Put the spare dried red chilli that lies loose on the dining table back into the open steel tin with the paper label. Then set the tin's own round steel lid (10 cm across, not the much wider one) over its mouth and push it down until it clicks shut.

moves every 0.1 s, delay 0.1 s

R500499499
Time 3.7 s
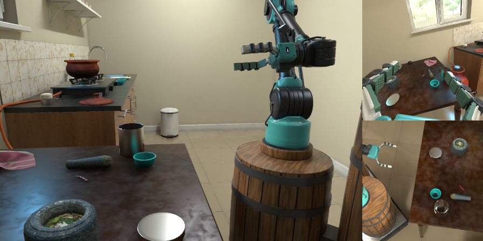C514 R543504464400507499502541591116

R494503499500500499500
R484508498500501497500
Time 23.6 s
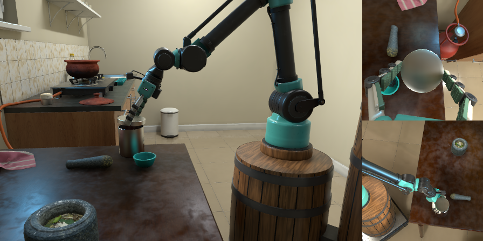C514 R455562503449586504510501600103

R499503500
R497501501
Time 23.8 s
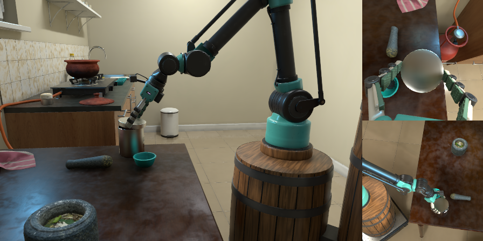C514 R455564503446584504510501600103

R496500503
R496500501500500499500
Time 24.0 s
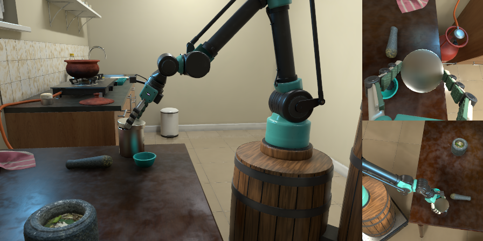C514 R454564503446584504510501600103

R497500499500500498500
R499501499500500495500
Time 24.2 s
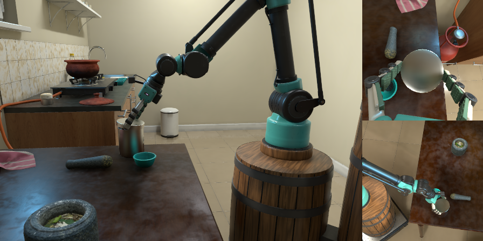C514 R453565503447585504509501600103

R500503499499500492500
R500504500499500492500
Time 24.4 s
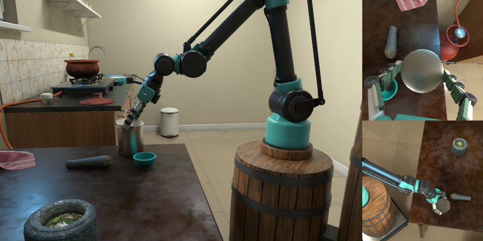C514 R453565503451587504510501600103

R501504501500500494500
R501501501500500497500
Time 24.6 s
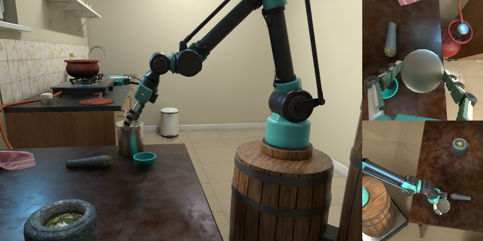C514 R453567503457590503510501600103

R501499500
hold
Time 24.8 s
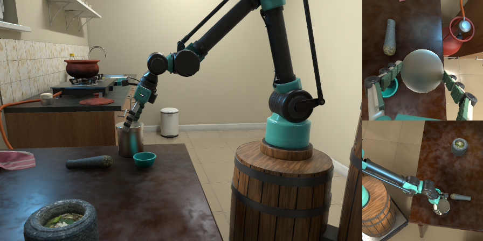C514 R453567503458591503510501600103

hold
R501501500
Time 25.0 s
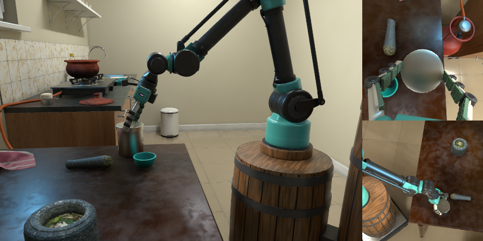C514 R453567503458591503510501600103

R501503500500500500513
hold
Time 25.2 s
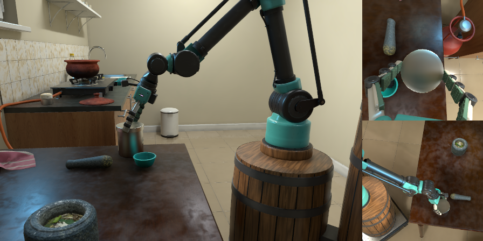C514 R453568503458591503510501600103

hold
hold
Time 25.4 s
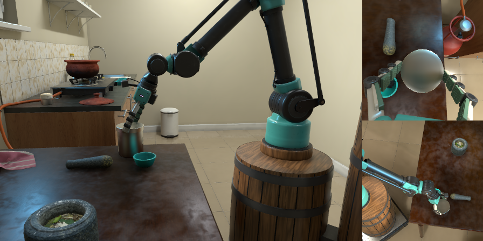C514 R453568503458591503510501600111

hold
hold
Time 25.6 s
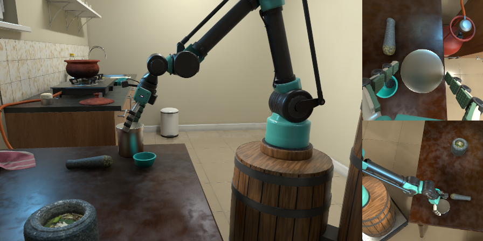C514 R453568503458591503510501600116

R501497500
R501488501
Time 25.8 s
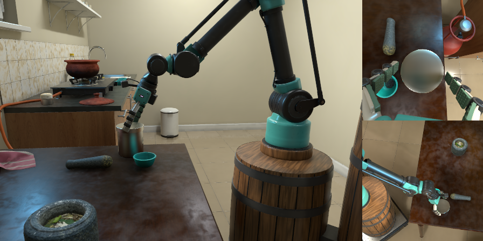C514 R453568503458591503510501600116

R500479501500500500464
R499480501
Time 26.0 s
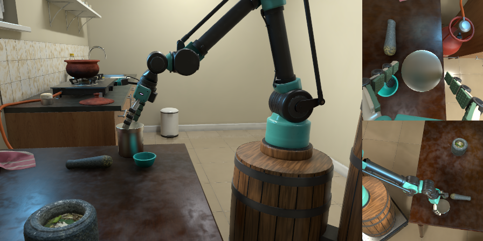C514 R453565503458591503510501600116

R499486500
R499492500
